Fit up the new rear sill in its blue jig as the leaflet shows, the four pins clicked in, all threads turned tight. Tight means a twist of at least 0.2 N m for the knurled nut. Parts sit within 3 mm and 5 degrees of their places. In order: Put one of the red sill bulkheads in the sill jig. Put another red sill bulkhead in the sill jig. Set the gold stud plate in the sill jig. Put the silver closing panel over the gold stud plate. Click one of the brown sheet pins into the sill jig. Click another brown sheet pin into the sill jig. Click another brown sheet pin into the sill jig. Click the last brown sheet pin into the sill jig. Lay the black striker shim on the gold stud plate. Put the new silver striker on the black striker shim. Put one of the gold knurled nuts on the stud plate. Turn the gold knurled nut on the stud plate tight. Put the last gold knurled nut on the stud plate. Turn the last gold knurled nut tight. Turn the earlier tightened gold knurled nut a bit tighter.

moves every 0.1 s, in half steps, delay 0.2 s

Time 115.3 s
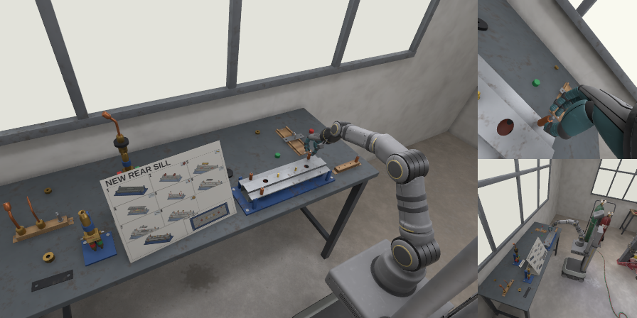C542 R595712497500600500453500588020t513523605i520556606m505556605e633643404

Rt500505500i500494500m500495500
Rt500499500i500494500m500495500
Ri499493500m500495500
Ri499498500m500495500
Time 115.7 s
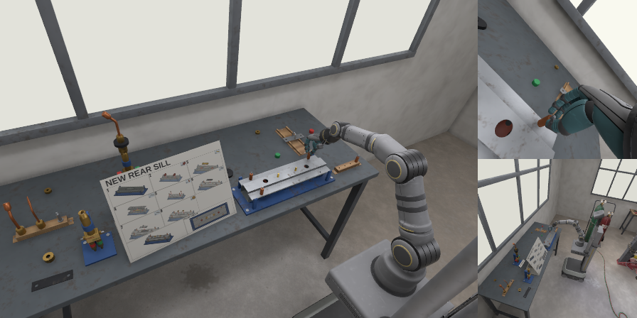C542 R595713498500600500453500588008t513529605i521549606m505550606e633643405

Ri499500499m500495500
Rt501506499i499497499m500499499
Rt501510497i500496498m500499498
Ri500496499
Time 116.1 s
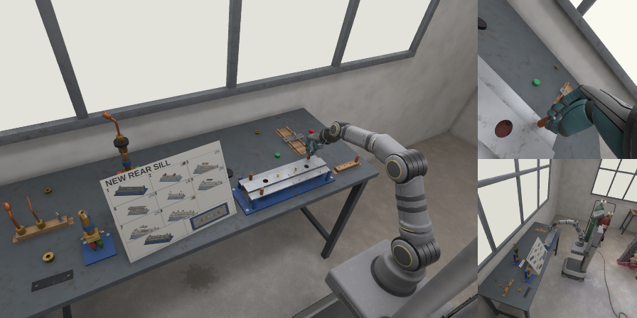C542 R595713498500600500453500588005t512526605i520545606m505545606e633643405

Ri499496499m500497498
Rt500506498
Rt500506499
hold
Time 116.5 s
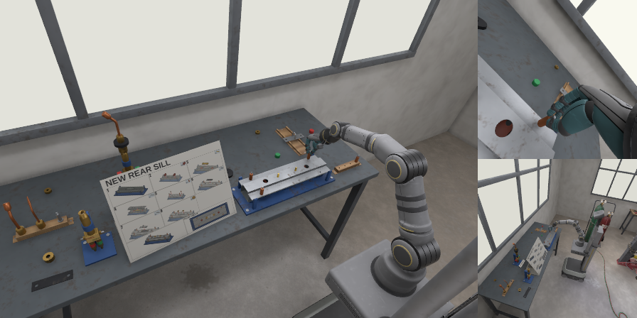C542 R595713498500600500453500588003t513530604i521544606m505546605e633643405

hold
R500502500t501507498
R499504497
R499506497m500496498
R499510497
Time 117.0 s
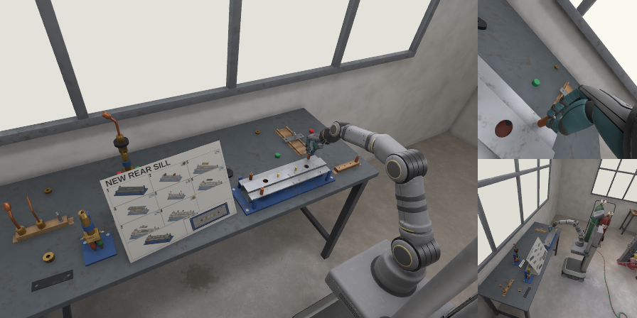C542 R595713498500600500453500588003t512530604i520544606m505546605e633643405

R500512500
R500516500
R500518500
R502520501
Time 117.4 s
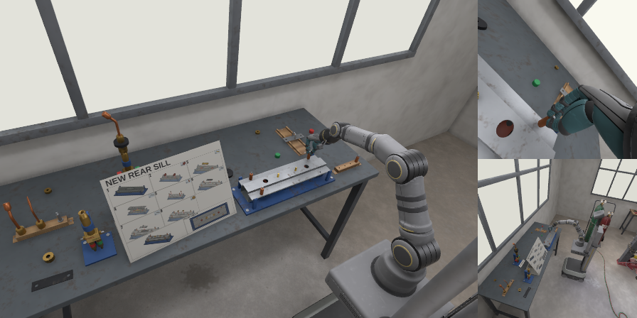C542 R595713497500600501453499588002t512530604i520544606m506546605e633643404

R502522501
R502524501
R500526500
R500528500
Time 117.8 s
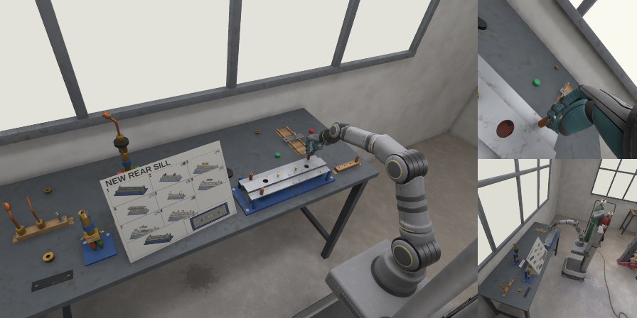C542 R595713498500600501453499588003t512529604i520544606m506546605e633643405

hold
hold
R502522501
hold
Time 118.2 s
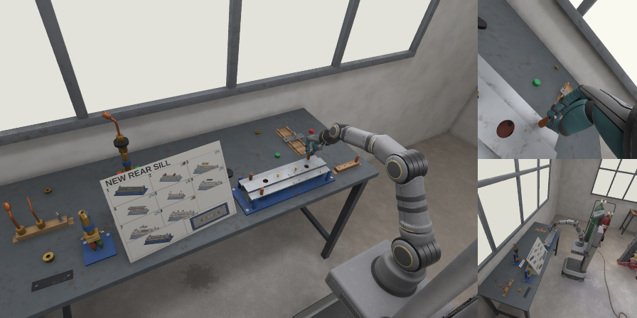C542 R595714497500600501453499588003t512529604i520544606m506547605e633643405

hold
R500510500t501506499m500497499
R500500500500502500500t500502500i500499500m500499500
R509482500t500499500i500501500m500501500
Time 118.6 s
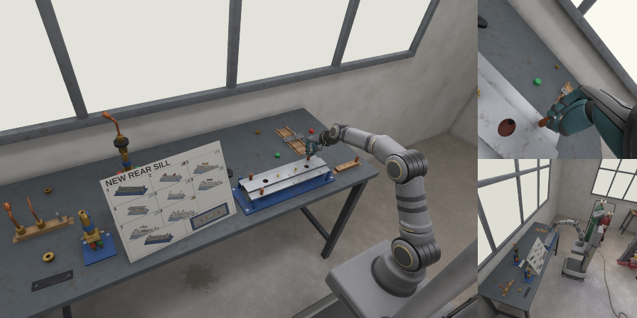C542 R595715497500600501453499588003t512529604i520543606m506546605e633643405

R522470505t500499500i500502500
R555472511500500500500t500498500i500504501m500502500
R588484517t500497500i500504500m500503500
R618500521t500494500i500508499m500507500
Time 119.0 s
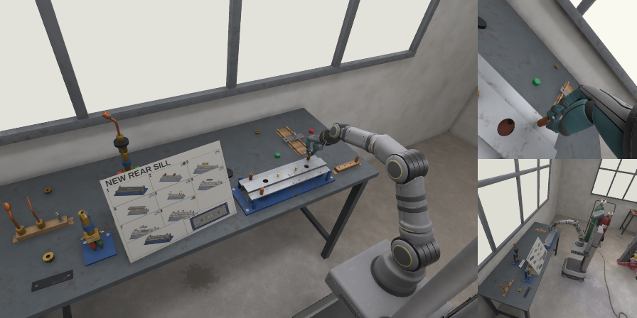C542 R596713497500600501454499589004t511528604i520543606m506547605e634643404

R631510525t501492500i500513499m500509500
R639514527t501495500i500511499
R644516527t501498500
R644516527
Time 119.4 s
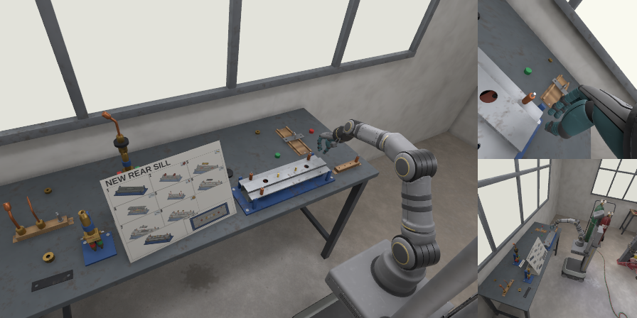C542 R612711500500600501454499589016t511523605i520550606m506553605e640642405

R640516525
R634514524
R623514523
R607512520498500499500
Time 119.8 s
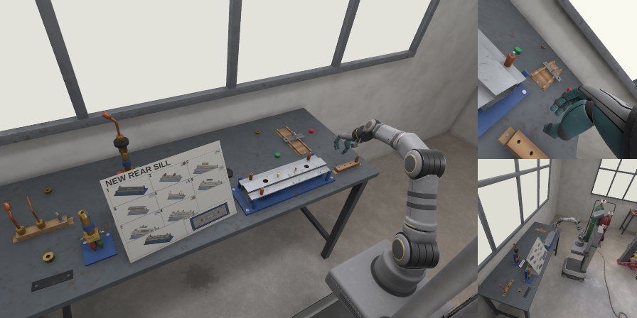C542 R634714505500600501454499589024t512521605i520557606m506557605e649644408

R588514517
R562518512
R537524506
R519520503
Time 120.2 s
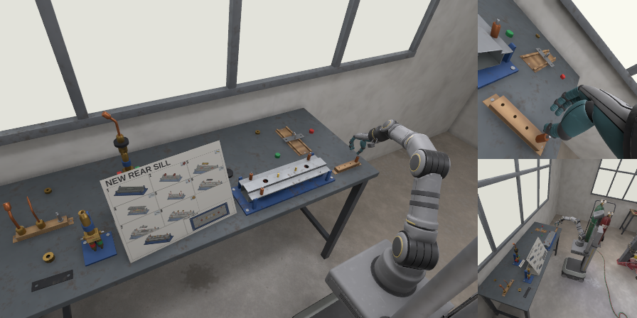C542 R652716508500600500454500589024t512521605i520557606m506557605e657648412

R506512501
hold
hold
hold
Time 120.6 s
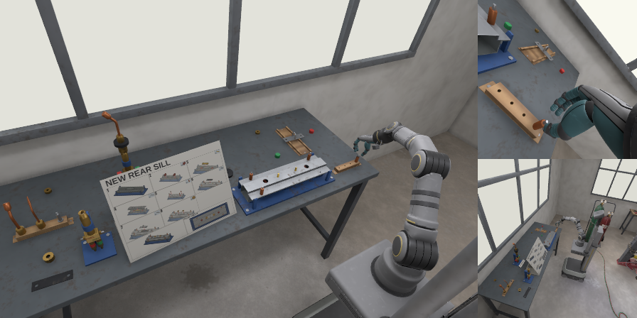C542 R657719509500600500454500589024t512521605i520557606m506557605e659650413

R500512500t500498500i500502500m500502500
R502526501e498506508
R502538501e499510511
R502540501
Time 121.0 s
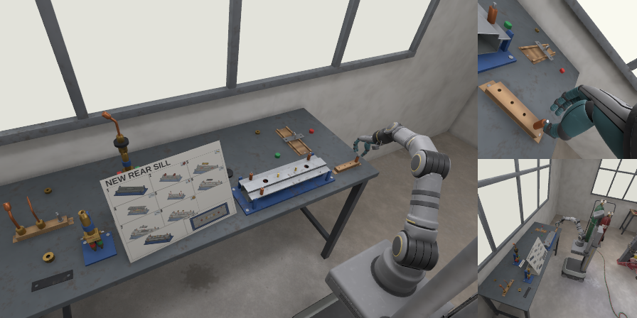C542 R657720509500600500454500589025t512520605i520558606m506558605e659650413

R502534501
R500526500
R500516500
R500508500
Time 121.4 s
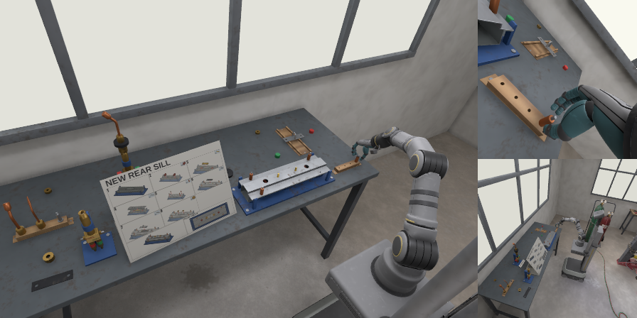C542 R658726509500600500454500589027t512519605i520559606m506559605e659651415

hold
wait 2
R501500498t501506500i500493500m500495500
hold
Ri500493500m500494500
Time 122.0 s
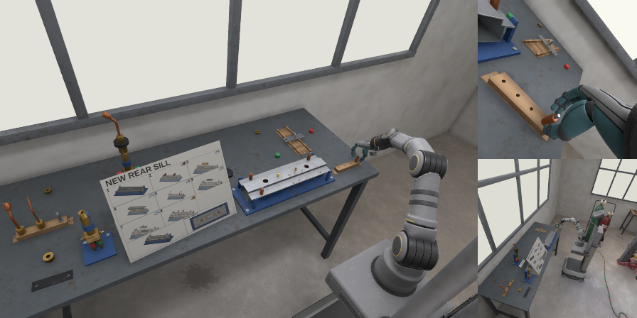C542 R658728509500600500454500589027t512519605i520559606m506559605e659652416

Rt500504500i500493500m500494500
Rt500504500i500493500m500494500
Rt500504500i500493499m500494500
Rt500505500i500492499m500494500
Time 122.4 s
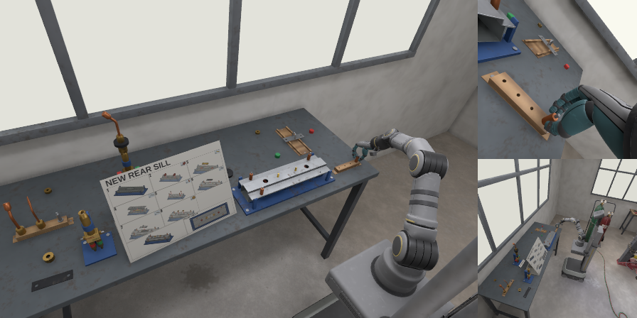C542 R658728509500600500454500589014t513525605i520551606m506553606e659652415

Rt500499500i500498499m500494500
Rt500505499i499497499m499498499
Rt501511496i498495497m499497497
Rt502515495m499497497
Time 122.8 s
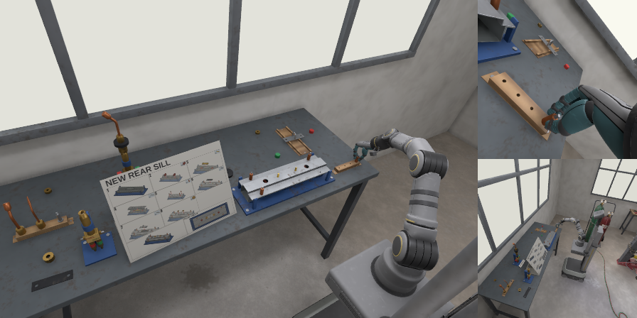C542 R658728509500600500454500589008t512526605i521546606m506547606e659652415

Rt502513496i499494498
Rm500495498
Ri498492498
hold
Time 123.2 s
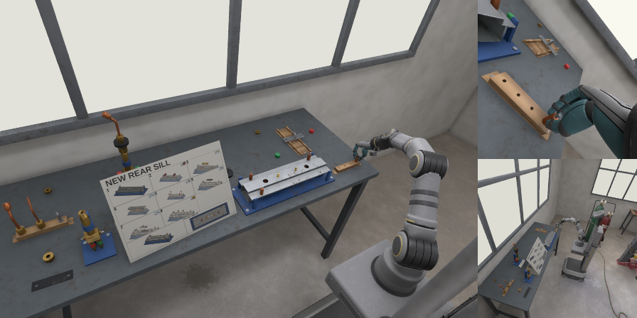C542 R658728509500600500454500589006t512528604i520547606m505548605e659652415

hold
R499478497
R492458494500498500500
R469444482502492501500
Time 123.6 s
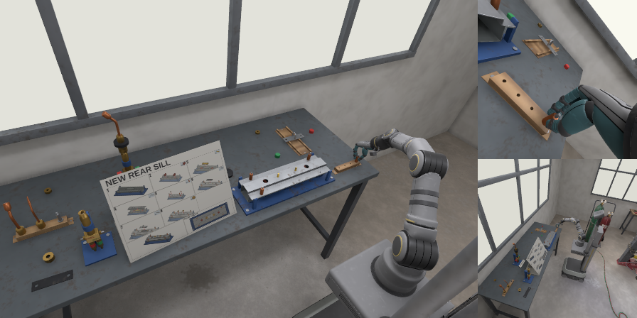C542 R658728509500600500454500589006t512528604i520546606m505547605e659652415

R443446466502482501500
R416450449502474501500
R399454438502470501500
R390456434500468500500
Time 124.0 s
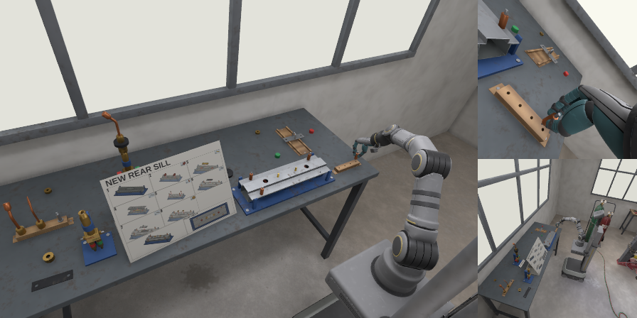C542 R653720505500600501449499586006t512528604i520546606m505547605e658648412

R387458432499468502500t502512496i498492496m499494497
R385458431499466502500t502514496i498491496m499493497
R385458431501466503500t502515495i498490496
R385458431501466503500
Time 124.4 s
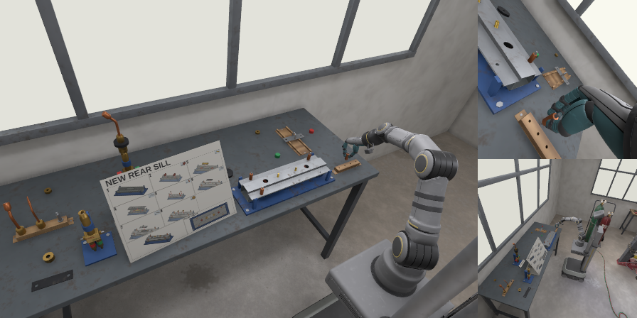C542 R635713495499600501435499576006t512528604i520546606m505547605e654641404

R388460433501468503500
R397468438499468502500
R410480447500470500500t503514496i497492497
R433508460500478500500t503511497i497494498m500495498
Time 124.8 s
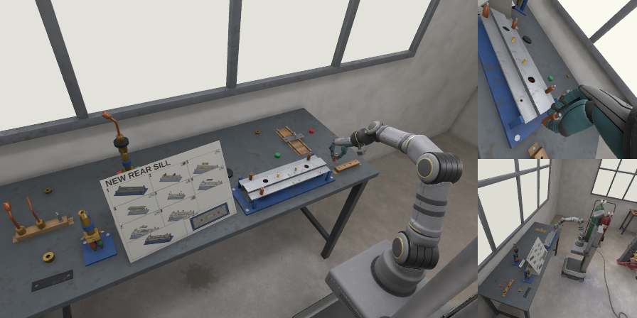C542 R617706484498600502422497563005t512528604i521545606m505547605e650636396

R455532474
R476546485i498493497
R489544494
R496530498
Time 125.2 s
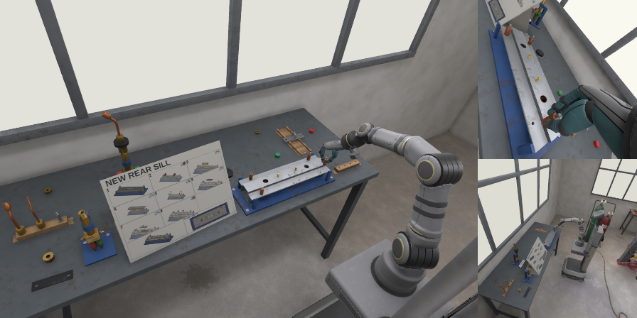C542 R606708478498600502416497554006t513528605i520546606m505547605e648635393

hold
hold
hold
hold
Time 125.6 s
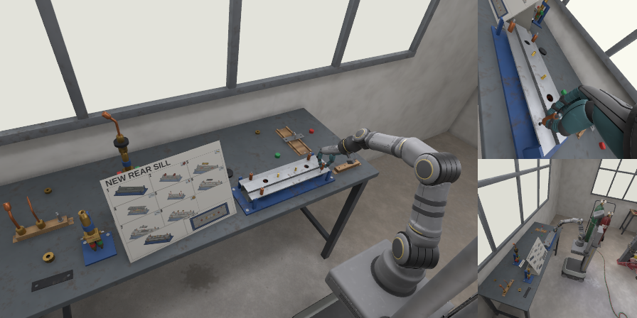C542 R605712477498600502415497553005t513528605i521546606m505547605e648636395

R501502503497500501500
R500504504496500503500
R500508504
R501508503
R500508500
R500508500
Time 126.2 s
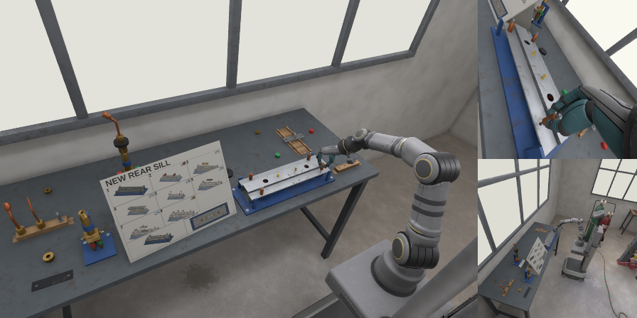C542 R605713477497600500416497553005t513528605i521546606m505547605e648636396

R500508500
R501508503
R502508501
R502508501
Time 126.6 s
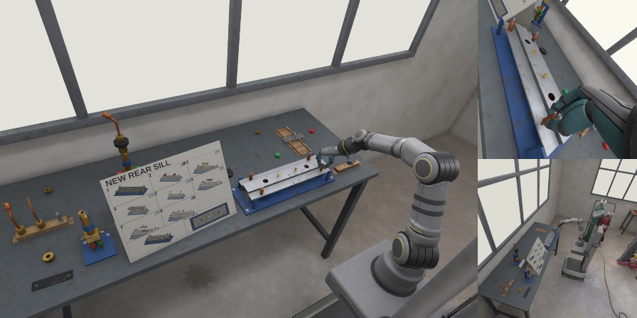C542 R605715477496600500416497553005t513528605i521546606m505547605e648636397

R500508500t501513496i497492497
Rt501514495i497491496m500494497
Rt502516495i497490496
Ri498490496
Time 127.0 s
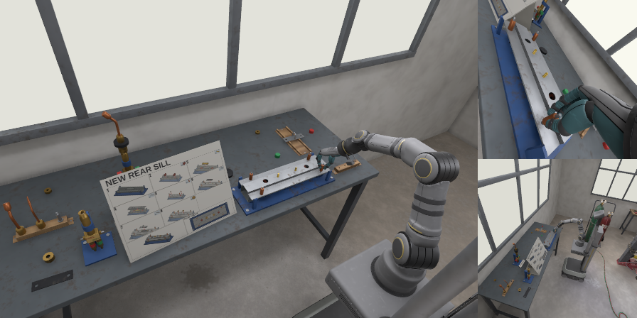C542 R605715477496600500416497553005t512528605i520545606m505547605e648637397

hold
hold
R502508501t503520492i497488495m500491495
R502510501t503521492i497487495m500490495
